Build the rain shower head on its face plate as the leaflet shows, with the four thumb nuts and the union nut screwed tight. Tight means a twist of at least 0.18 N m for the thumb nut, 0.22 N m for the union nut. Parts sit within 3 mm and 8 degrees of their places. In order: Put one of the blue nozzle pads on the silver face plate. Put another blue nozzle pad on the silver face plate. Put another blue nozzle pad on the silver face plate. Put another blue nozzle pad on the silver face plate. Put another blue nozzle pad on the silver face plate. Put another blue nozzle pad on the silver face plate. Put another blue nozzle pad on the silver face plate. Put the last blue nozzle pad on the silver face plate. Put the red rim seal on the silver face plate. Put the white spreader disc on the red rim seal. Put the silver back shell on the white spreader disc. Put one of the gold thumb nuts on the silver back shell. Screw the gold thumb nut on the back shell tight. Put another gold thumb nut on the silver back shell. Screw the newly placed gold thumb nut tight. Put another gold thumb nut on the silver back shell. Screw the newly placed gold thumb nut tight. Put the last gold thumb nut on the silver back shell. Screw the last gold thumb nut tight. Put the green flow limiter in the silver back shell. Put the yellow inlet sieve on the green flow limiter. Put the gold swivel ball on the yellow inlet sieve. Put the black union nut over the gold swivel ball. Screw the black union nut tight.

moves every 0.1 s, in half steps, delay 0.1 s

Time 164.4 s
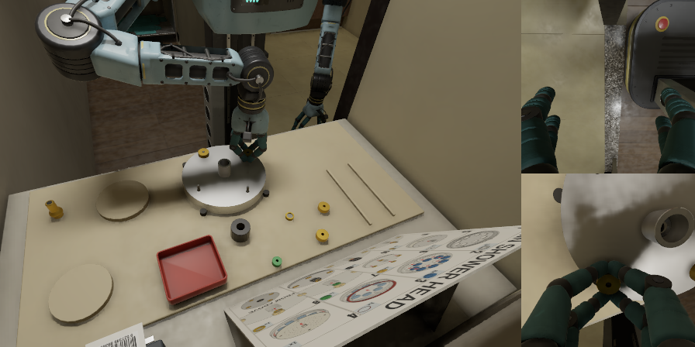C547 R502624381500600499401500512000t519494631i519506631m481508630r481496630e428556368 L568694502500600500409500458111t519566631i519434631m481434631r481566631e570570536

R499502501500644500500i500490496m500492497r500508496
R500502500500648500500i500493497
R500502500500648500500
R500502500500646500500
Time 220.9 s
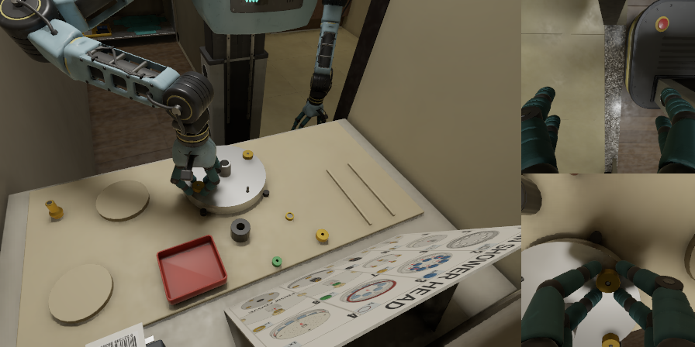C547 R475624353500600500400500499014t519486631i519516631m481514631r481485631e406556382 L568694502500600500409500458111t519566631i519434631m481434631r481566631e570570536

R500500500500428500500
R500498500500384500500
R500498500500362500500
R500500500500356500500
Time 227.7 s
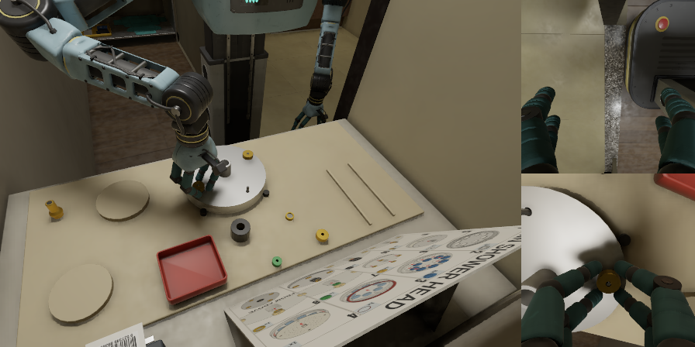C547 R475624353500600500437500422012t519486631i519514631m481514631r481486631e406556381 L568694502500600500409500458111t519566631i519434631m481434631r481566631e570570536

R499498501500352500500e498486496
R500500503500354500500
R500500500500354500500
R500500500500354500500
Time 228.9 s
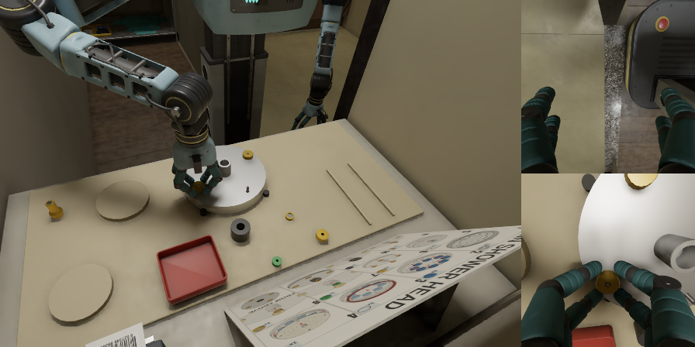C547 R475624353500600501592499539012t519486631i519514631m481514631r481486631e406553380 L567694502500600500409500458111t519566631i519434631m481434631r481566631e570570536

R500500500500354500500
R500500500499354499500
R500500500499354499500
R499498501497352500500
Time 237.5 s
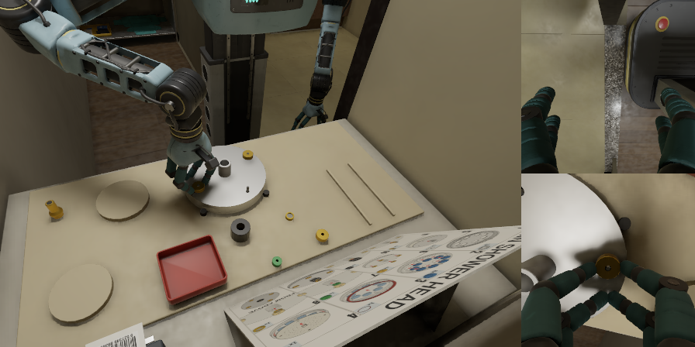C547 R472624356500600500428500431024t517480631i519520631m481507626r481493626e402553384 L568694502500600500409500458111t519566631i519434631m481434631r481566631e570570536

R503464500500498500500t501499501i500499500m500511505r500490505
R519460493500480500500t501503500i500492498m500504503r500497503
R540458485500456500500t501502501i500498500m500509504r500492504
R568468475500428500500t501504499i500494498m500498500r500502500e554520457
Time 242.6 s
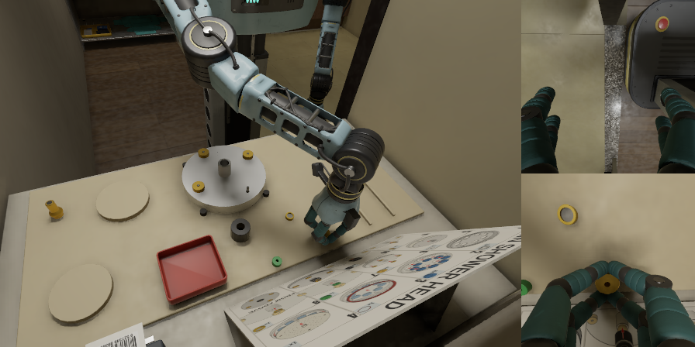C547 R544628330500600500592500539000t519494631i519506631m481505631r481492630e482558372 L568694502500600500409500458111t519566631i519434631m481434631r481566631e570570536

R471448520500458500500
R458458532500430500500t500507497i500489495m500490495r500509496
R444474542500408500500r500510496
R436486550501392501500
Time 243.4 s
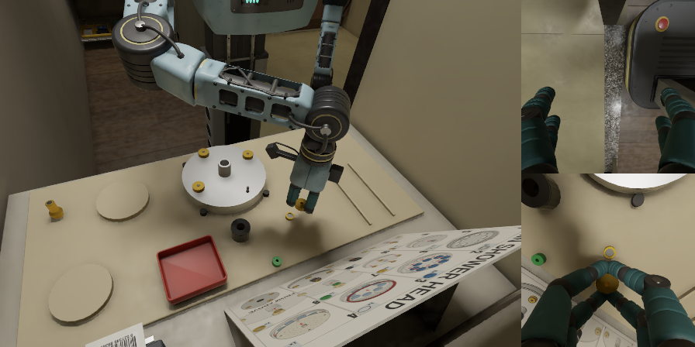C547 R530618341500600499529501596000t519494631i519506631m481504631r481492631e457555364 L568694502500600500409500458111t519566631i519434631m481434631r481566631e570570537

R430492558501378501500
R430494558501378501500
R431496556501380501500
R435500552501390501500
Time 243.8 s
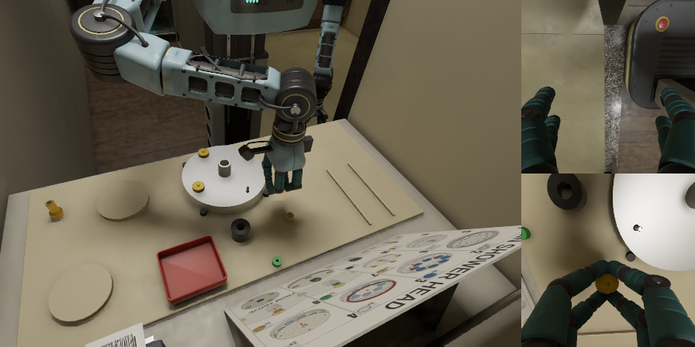C547 R518617351500600499458501591000t519494631i519506631m481504631r481492631e443553363 L568694502500600500409500458111t519566631i519434631m481434631r481566631e570570536

R443500546501402501500
R455502535501424501500
R469504526501446501500
R482504514501470501500
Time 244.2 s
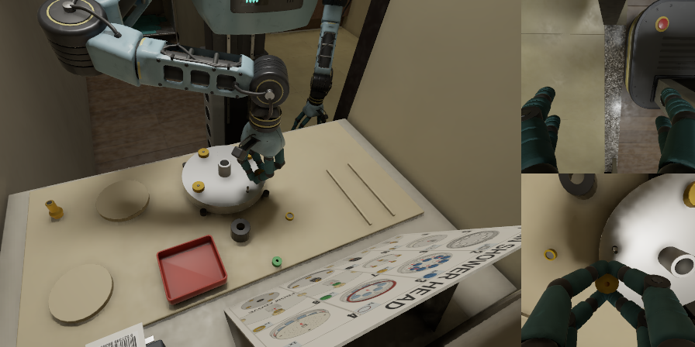C547 R508617359500600499414501551000t519494631i519506631m481504631r481492631e432552365 L568694502500600500409500458111t519566631i519434631m481434631r481566631e570570536

hold
hold
hold
hold
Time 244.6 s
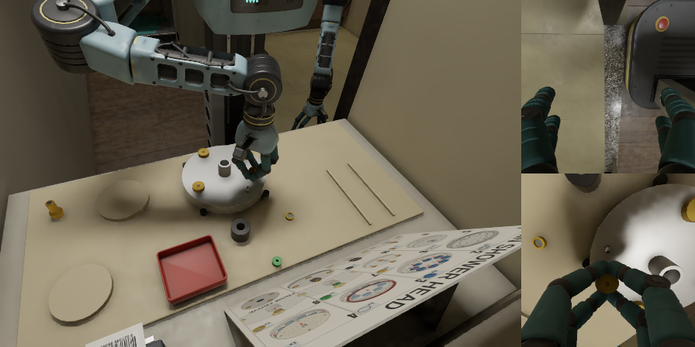C547 R506618361500600500408500539000t519494631i519506631m481504631r481492631e430551366 L568694502500600500409500458111t519566631i519434631m481434631r481566631e570570536

hold
R500498503
R501498501
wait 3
R489500482500496500500
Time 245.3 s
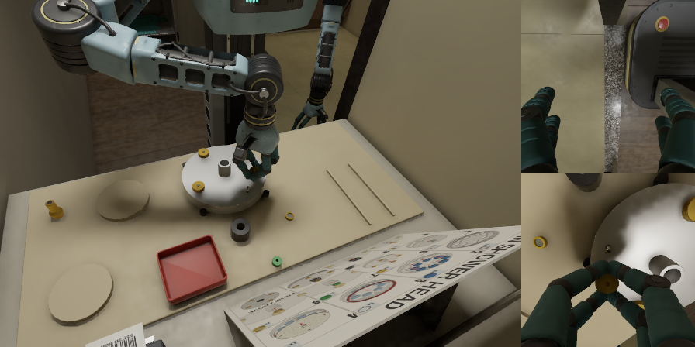C547 R506617361500600500408500540000t519494631i519506631m481504631r481492631e431551365 L568694502500600500409500458111t519566631i519434631m481434631r481566631e570570536

R478504464500492500500
R476506460500490500500
R481508470499490499500
R491510484e497494500
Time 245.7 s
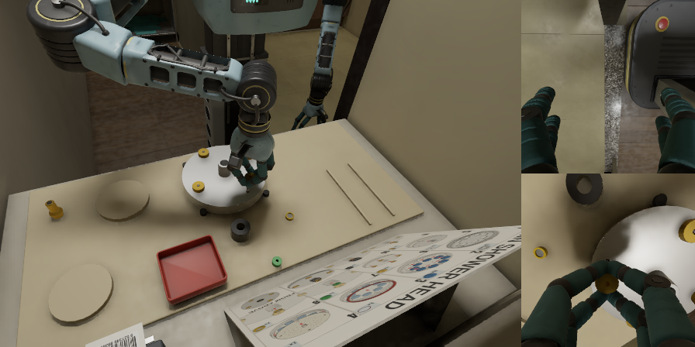C547 R503618356500600500407500536000t519494631i519506631m481504631r481492631e429551366 L568694502500600500409500458111t519566631i519434631m481434631r481566631e570570536

R495512493
R499514499
R499516501
R500516503
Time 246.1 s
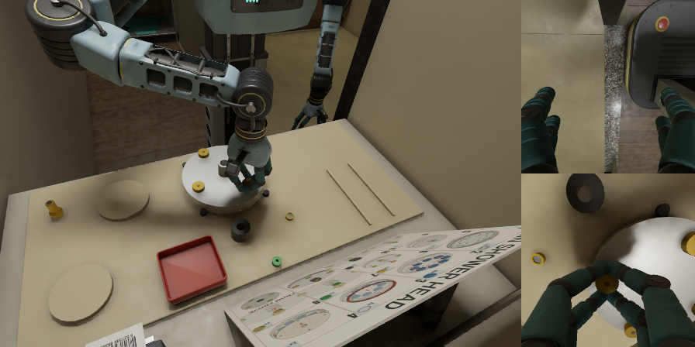C547 R502621354500600500406500534000t519494631i519506631m481504631r481492631e428551366 L568694502500600500409500458111t519566631i519434631m481434631r481566631e570570536

R501516501
R501514501
R501510501500508500500
R501504501500548500500
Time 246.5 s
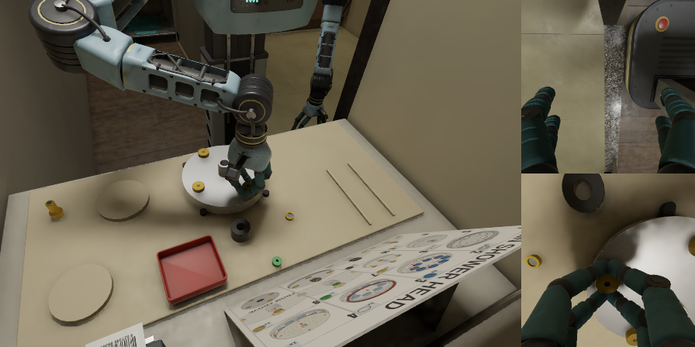C547 R503623354500600500406500534000t519494631i519506631m481504631r481493631e429552366 L568694502500600500409500458111t519566631i519434631m481434631r481566631e570570536

R500504500500596500500
R500502500500630500500
R500502500500644500500
R500502500500648500500e500512503
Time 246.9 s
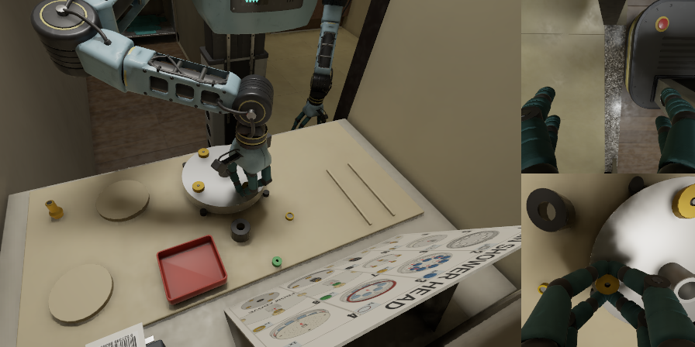C547 R503624354500600500438500578000t519494631i519506631m481505631r481493631e429553367 L568694502500600500409500458111t519566631i519434631m481434631r481566631e570570536

R500502500500648500500
R500502500500648500500
R499502501501648499500
R499502501501648499500
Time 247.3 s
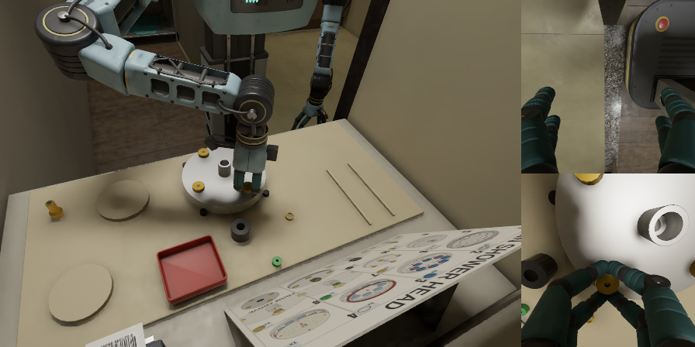C547 R503624354500600500520500598000t519494631i519506631m481505631r481493631e429556367 L568694502500600500409500458111t519566631i519434631m481434631r481566631e570570536

R497502500503648500500e499512504
R497502500501648501500i500489495
R497502500501648501500
R499502501500648500500
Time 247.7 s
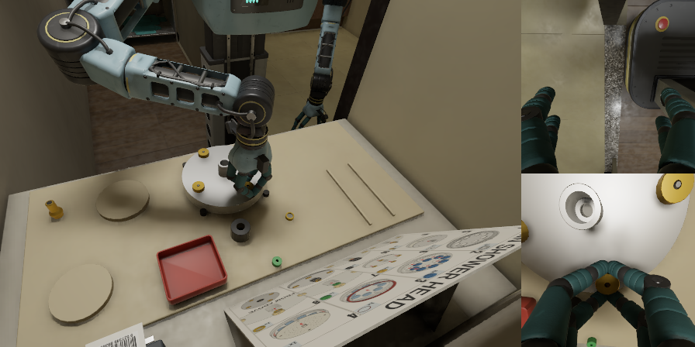C547 R503624354500600500589500546000t519494631i519506631m481505631r481493631e429558368 L568694502500600500409500458111t519566631i519434631m481434631r481566631e570571537

R499502501500648500500
R497502503501648499500e496514507
R497502503501648499500
R497502503500648500500
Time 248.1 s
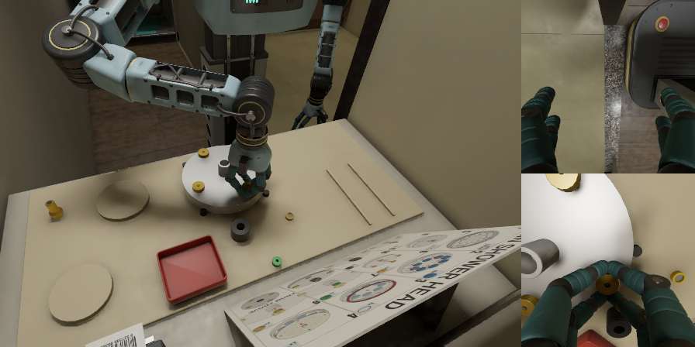C547 R503624354500600501592500461000t519494631i519506631m481505631r481493631e429561369 L568694502500600500409500458111t519566631i519434631m481434631r481566631e570570537

R497502503500648500500m500489495
R499502501500648500500
R499502501500648500500e500516508
R499502501500650500500
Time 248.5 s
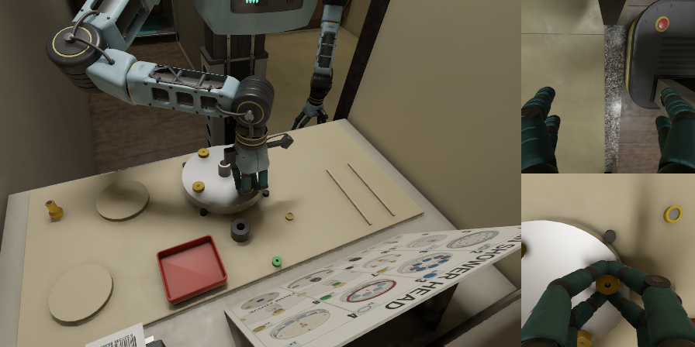C547 R503624354500600500528500404000t519494631i519506631m481505631r481493631e428564371 L568694502500600500409500458111t519566631i519434631m481434631r481566631e570571537

R497502503500650500500
R500502503500648500500
R500502503500648500500e501520511
R500502503500648500500
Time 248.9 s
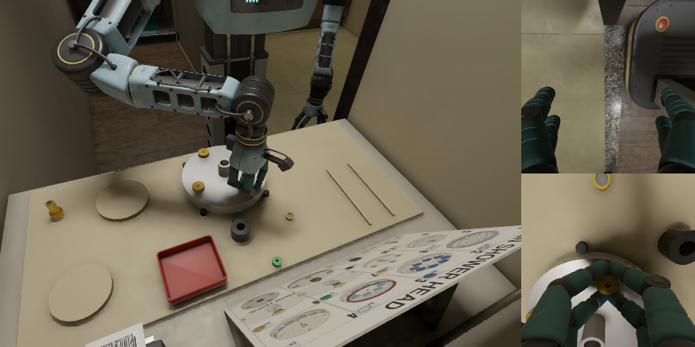C547 R503624354500600500444500417000t519494631i519506631m481505631r481493631e429567372 L568694502500600500409500458111t519566631i519434631m481434631r481566631e570570536

R500502503500640500500
R499502501500600500500
hold
hold
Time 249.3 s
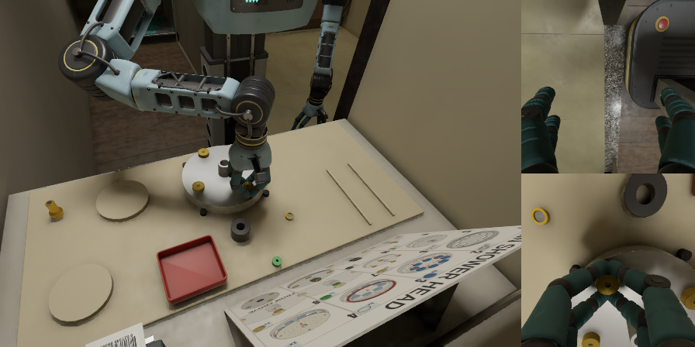C547 R503624354500600500403500476000t519494631i519506631m481505631r481493631e429571374 L568694502500600500409500458111t519566631i519434631m481434631r481566631e570570536

hold
hold
hold
R500500503500492500500t499503498i500493496m500494496r500505497
R500500503500452500500t499497499i500502499m500503499r500498499
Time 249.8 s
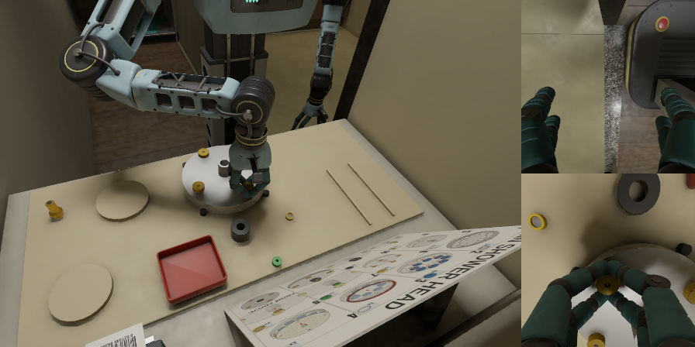C547 R503624354500600500402500480000t519494631i519506631m481505631r481493631e429571375 L568694502500600500409500458111t519566631i519434631m481434631r481566631e570570536

R499500501500404500500t499492500i500507500m500509500r500494500
R499498501500370500500i500508500r500494500e496476486
R499498501500358500500t500493501i500507500m500508501r500495501
R499498501500354500500t500498500i500504500m500504500
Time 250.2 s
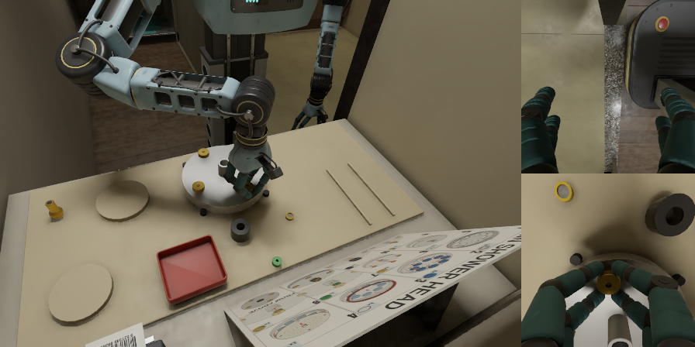C547 R503624354500600500428500431009t518487631i519513631m481512631r481488631e429569374 L568694502500600500409500458111t519566631i519434631m481434631r481566631e570570536

R500500500500354500500i500501500m500501500
R500500500500354500500
R500500500500354500500i500499500e497476489
R499498501500354500500
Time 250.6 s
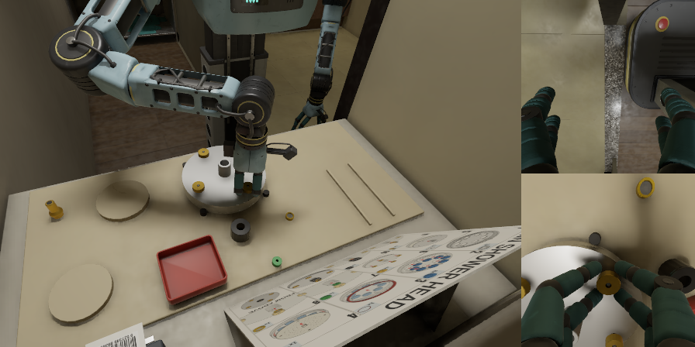C547 R503624354500600500507500400013t518486631i519515631m481514631r481486631e429566372 L568694502500600500409500458111t519566631i519434631m481434631r481566631e570570536

R497498500500354500500
R499498501500354500500
R499500501500354500500
R500500500500354500500
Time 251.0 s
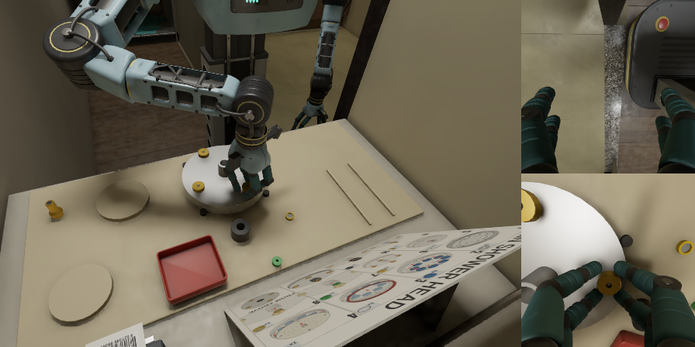C547 R503624354500600500582500442012t518486631i519514631m481514631r481486631e428562370 L568694502500600500409500458111t519566631i519434631m481434631r481566631e570570536

R500500500500352500500
R500498500500352500500e504478490
R499498501500354500500
R499498501500354500500
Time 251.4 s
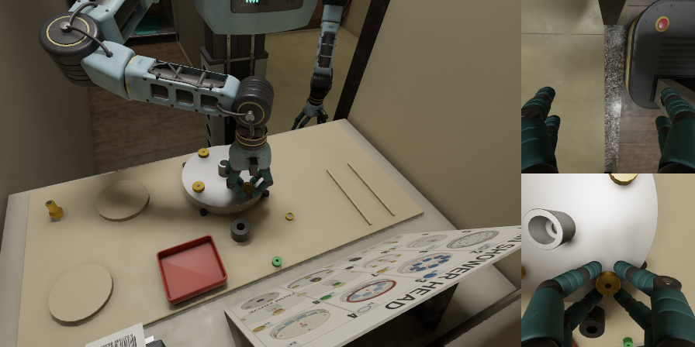C547 R503624354500600500596499527012t518486631i519514631m481514631r481486631e428560369 L568694502500600500409500458111t519566631i519434631m481434631r481566631e570570536

R499500501499354501500
R499500501499354501500
R500500500499354501500
R500498500500354500500
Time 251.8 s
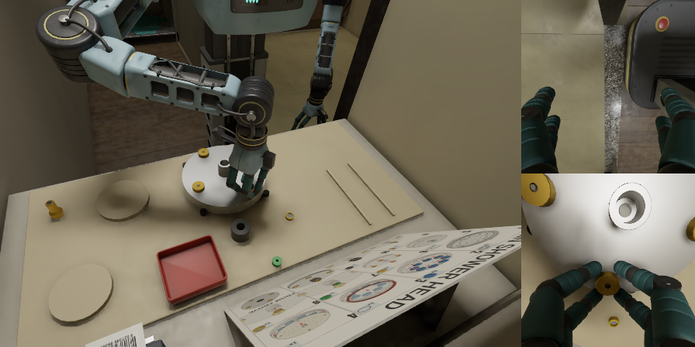C547 R503624354500600500541500591012t518486631i519514631m481514631r481486631e429557368 L568694502500600500409500458111t519566631i519434631m481434631r481566631e570570536

R499498501500354500500e502482494
R499498501500354500500
R499500501500352500500t500504500i500495500m500495500r500505500
R500500500499352499500
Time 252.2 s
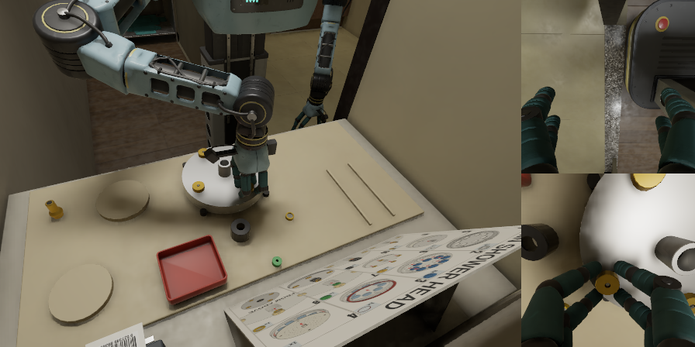C547 R503624354500600500456500590012t518486631i519514631m481514631r481486631e429554367 L568694502500600500409500458111t519566631i519434631m481434631r481566631e570570536

R499500501499362499500t500504500i500495500m500495500r500506500
R499500501499402499500t500505500i500495500m500495500r500506500
R499500501500458500500i500495500m500495500r500505500
R499500501500532500500t500505500i500499500m500496500r500501500
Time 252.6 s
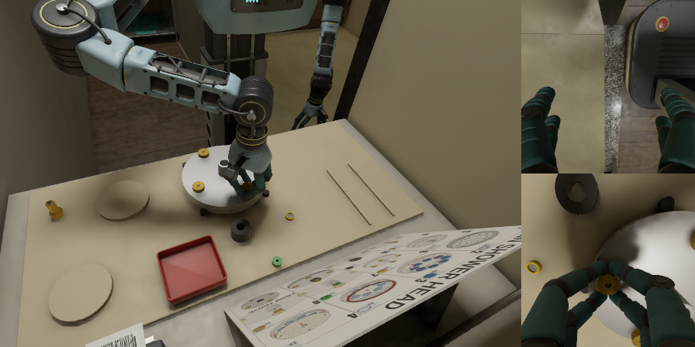C547 R503624354500600500407500537001t518492631i519508631m481508631r481492632e429553366 L568694502500600500409500458111t519566631i519434631m481434631r481566631e570570536

R499500501500592500500t500502499i500496498m500497498r500505498e503504500
R499502501500630500500t500504497i500491495m500492495r500510495
R499500501500644500500t500507496i500487494m500487493r500514493
R499500501500646500500t500508496i500488494r500513493
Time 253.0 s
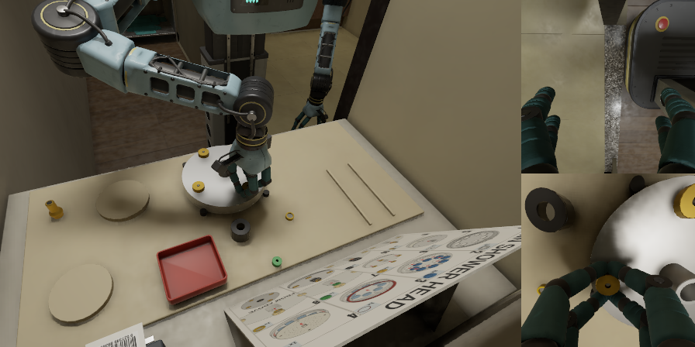C547 R503624354500600500438500578000t519493630i519506630m481507631r481494631e429553366 L568694502500600500409500458111t519566631i519434631m481434631r481566631e570570536

R499498501500648500500m500487494
R500498500500648500500e500510503
R499498501500648500500
R499498501501646499500
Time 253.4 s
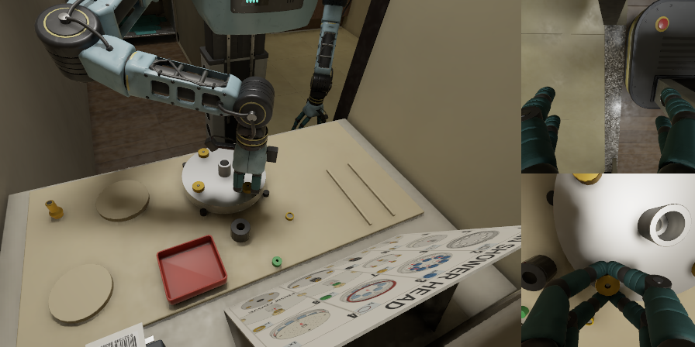C547 R503624354500600500521500598000t519493630i519505630m481506631r481495630e429556367 L568694502500600500409500458111t519566631i519434631m481434631r481566631e570570537

R499498501501646499500r500512494
R499498501501646499500
R499498501500646500500e498512506
R499498501500646500500
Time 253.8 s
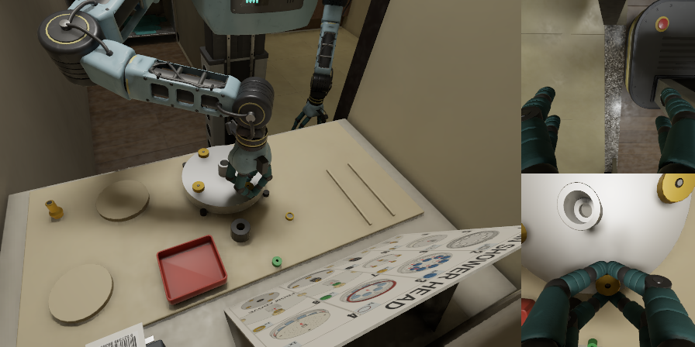C547 R503624354500600500589500546000t519493630i519505630m481506631r481495630e429559368 L568694502500600500409500458111t519566631i519434631m481434631r481566631e570570537

R499498501500646500500
R499498501501648499500
R499498501501648499500e498512506
R499498501500648500500
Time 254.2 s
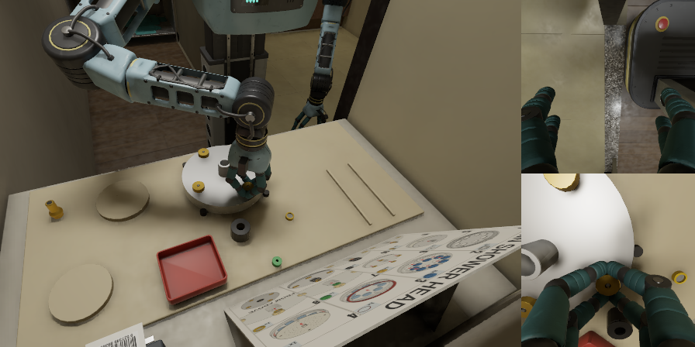C547 R503624354500600500592500460000t519493630i519505630m481506631r481495630e428561369 L568694502500600500409500458111t519566631i519434631m481434631r481566631e570570536

R499498501500646500500
R499498501500646500500
R499498501500646500500
R499498501500646500500
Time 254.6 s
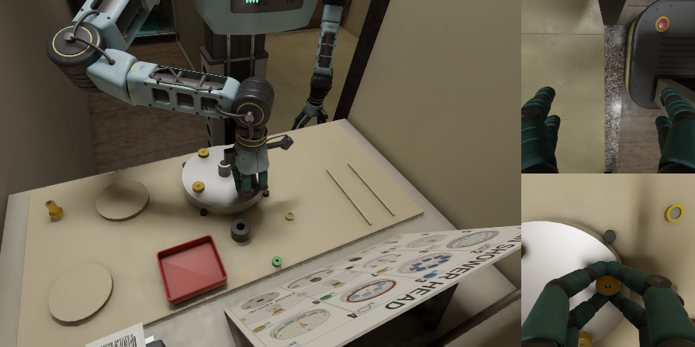C547 R503624354500600500528500404000t519493630i519505630m481506631r481495630e428564371 L568694502500600500409500458111t519566631i519434631m481434631r481566631e570570536

R499498501500646500500e500516508
R500498503499646499500
R500498503499648499500
R500498503500648500500
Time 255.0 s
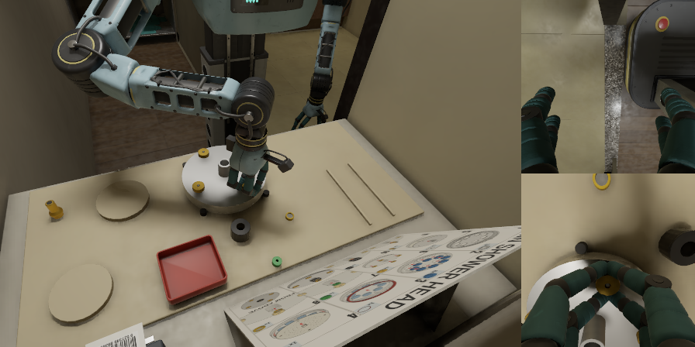C547 R503624354500600500443500418000t519493630i519505630m481506631r481495630e429567372 L568694502500600500409500458111t519566631i519434631m481434631r481566631e570570536

R499498501500640500500e503520511
R499496501500598500500t500504498i500494497m500492496r500507496
Rt500498500i500503500m500501499r500498499
R499496501500516500500t500493501i500508501m500507500r500492500
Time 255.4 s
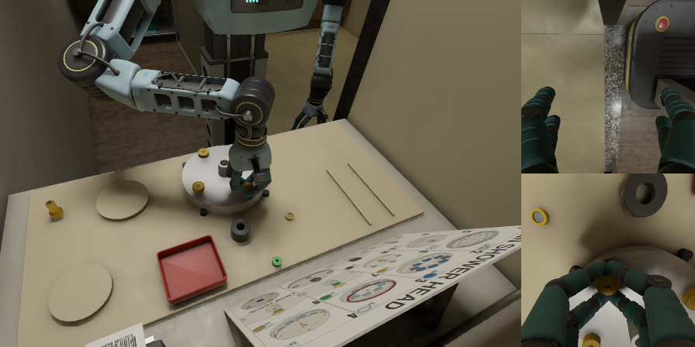C547 R503624354500600500403500477000t519493630i519505630m481507631r481495631e429571374 L568694502500600500409500458111t519566631i519434631m481434631r481566631e570570536

Ri500509501r500492501
Rt500495501i500508501m500506501r500492501
hold
Ri500501500r500498500
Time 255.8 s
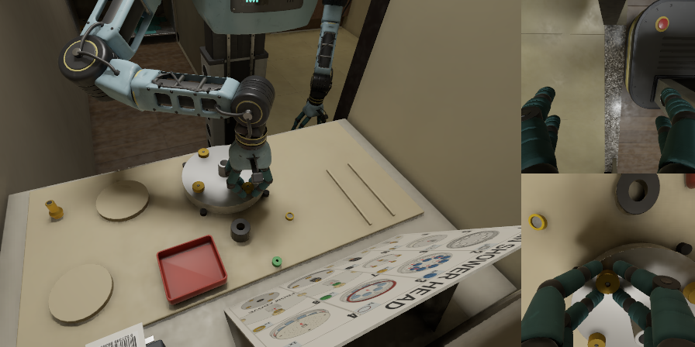C547 R503624354500600500402500480012t519486631i519514631m481513631r481486631e429571374 L568694502500600500409500458111t519566631i519434631m481434631r481566631e570570536

R500500500500492500500
R499500501500450500500r500501500
R500500503500404500500
R499498501499370499500
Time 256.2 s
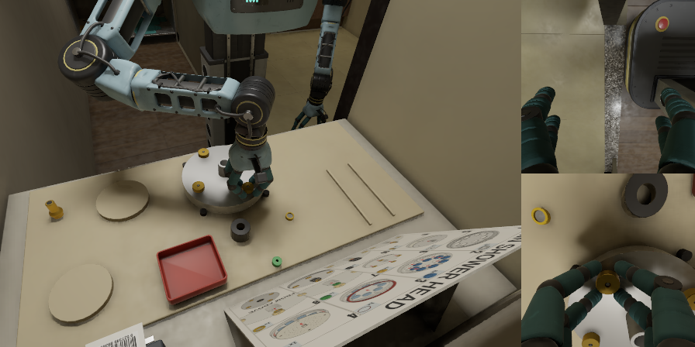C547 R503624354500600500406500465013t519486631i519515631m481514631r481485631e429571374 L568694502500600500409500458111t519566631i519434631m481434631r481566631e570570536

R500498500499358499500e496474486
R497500500500354500500
R499498501500354500500
R499498501500354500500
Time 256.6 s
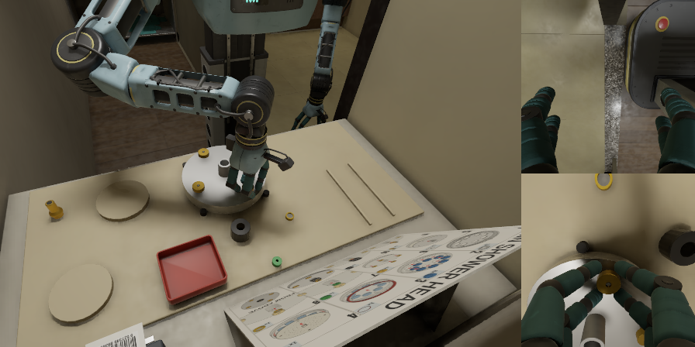C547 R503624354500600500464500407013t519486631i519515631m481514631r481486631e428567372 L568694502500600500409500458111t519566631i519434631m481434631r481566631e570570536

R500498500500354500500
R500500500500354500500
R500500500500352500500e499478489
R499500501500352500500
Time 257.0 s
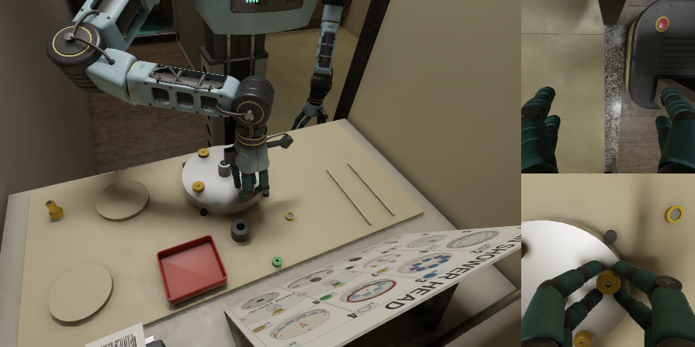C547 R503624354500600500549500413013t519486631i519515631m481514631r481486631e428564371 L568694502500600500409500458111t519566631i519434631m481434631r481566631e570570536

R499498501500354500500
R499498501500354500500
R500498500500354500500
R500500500500354500500
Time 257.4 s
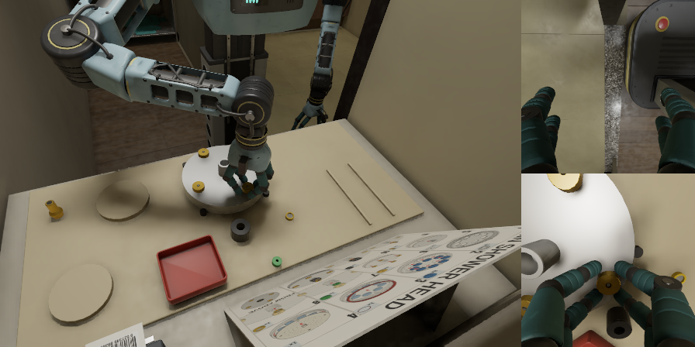C547 R503624354500600500599500483013t519486631i519515631m481514631r481486631e428561369 L568694502500600500409500458111t519566631i519434631m481434631r481566631e570571537

R500500500500354500500e502478491
R499498501500354500500
R499498501500354500500
R499498501500354500500
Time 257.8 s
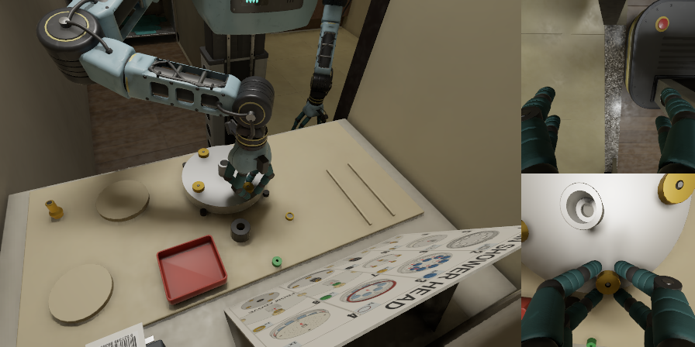C547 R503624354500600501576500565013t519486631i519515631m481514631r481486631e429558368 L568694502500600500409500458111t519566631i519434631m481434631r481566631e570570536

R499500501500352500500
R499500501499352499500
R499500501499354499500
R500498500499354499500e502482494
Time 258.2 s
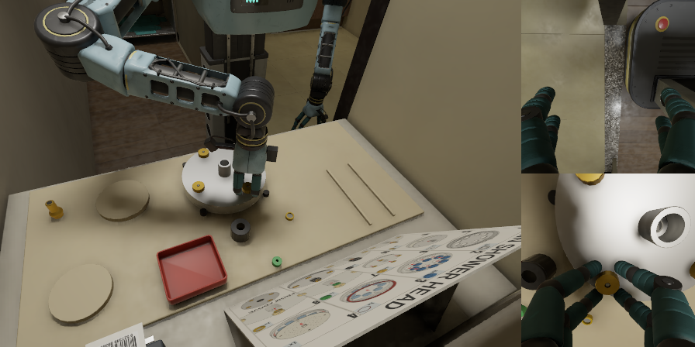C547 R503624354500600501497499600013t519486631i519515631m481514631r481486631e429556367 L568694502500600500409500458111t519566631i519434631m481434631r481566631e570570536

R499498501499354501500t500506500i500495500m500495500r500505500
R500498500497354500500
R499500501500362500500t500506500i500495500m500495500r500505500
R499500501500402500500t500506500i500495500m500494500r500505500
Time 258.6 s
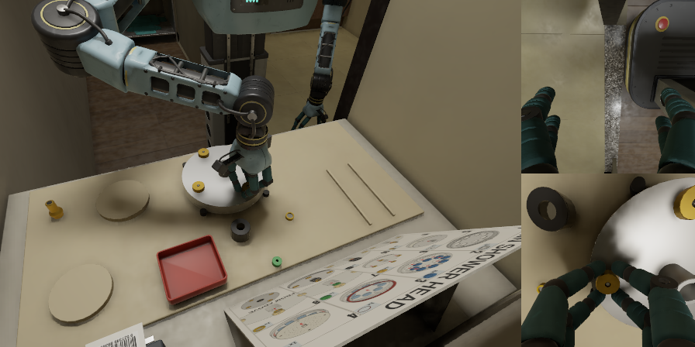C547 R503624354500600500421500562004t519491631i519511631m481510631r481490631e429553366 L568694502500600500409500458111t519566631i519434631m481434631r481566631e570570536

R499502501500456500500i500495500m500495500r500505500
R499500501500532500500t500501500i500499500m500497500r500501500
R499500501500592500500t499505497i500493497m500494497r500507497
R499500501500630500500t499509496i500488495m500488495r500512495e499506501
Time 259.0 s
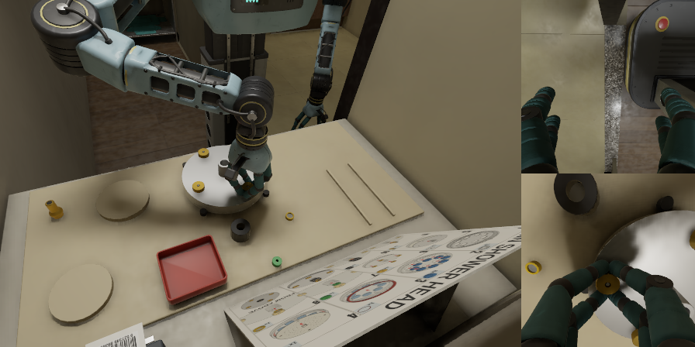C547 R503624354500600500412500547000t519494632i519508632m481507632r481492632e429553366 L568694502500600500409500458111t519566631i519434631m481434631r481566631e570570536

R499500501500644500500t500511495i500485493m500486493r500515493
R499500501500646500500
R499500501500648500500
R499500501500648500500
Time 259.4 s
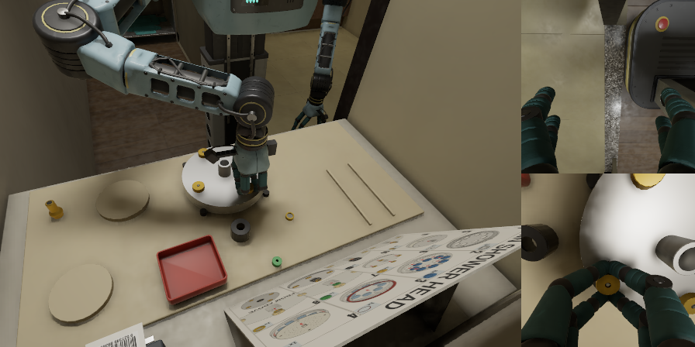C547 R503624354500600500477500597000t519495631i519507631m481506631r481494631e429554367 L568694502500600500409500458111t519566631i519434631m481434631r481566631e570570536

R499498501500648500500
R499500501500646500500
R499500501500646500500e499510504
R499500501500646500500
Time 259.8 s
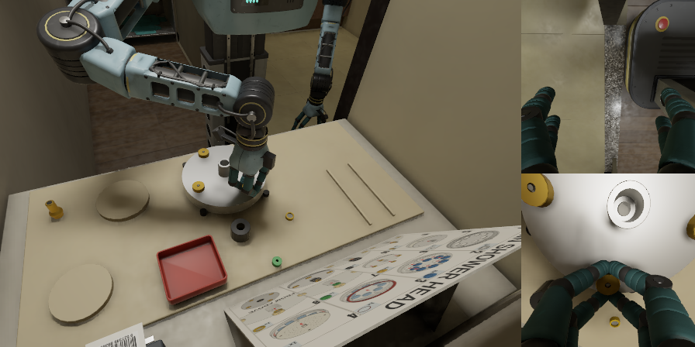C547 R503624354500600500561500579000t519495631i519507631m481506631r481494631e429557368 L568694502500600500409500458111t519566631i519434631m481434631r481566631e570570536

R499498501500646500500
R499498501501648499500
R499498501501648499500
R499500501501646499500
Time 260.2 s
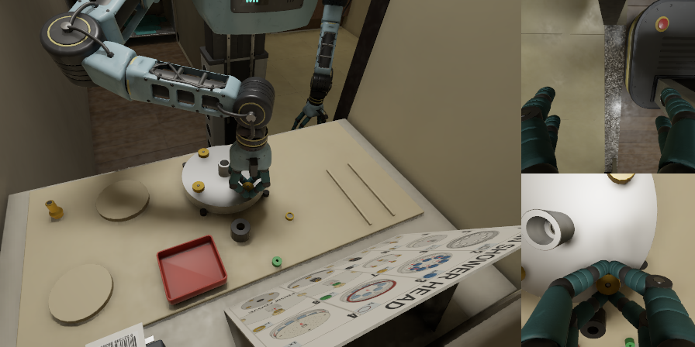C547 R503624354500600501600500503000t519495631i519507631m481506631r481494631e429560369 L568694502500600500409500458111t519566631i519434631m481434631r481566631e570570536

R499500501500646500500e498512506
R499498501500646500500
R499498501500648500500
R499498501500646500500
